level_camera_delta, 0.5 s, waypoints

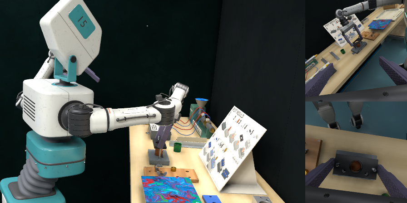R 74 503 1598, -29 96 -2, -7 0 100, 120. L -311 294 1827, 77 48 -43, -57 22 -79, 128. Base. Camera 1493, 2 19 98, 100 -8 0

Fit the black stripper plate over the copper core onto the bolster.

R500542500500500500490 L499499500500500500500 B500500500
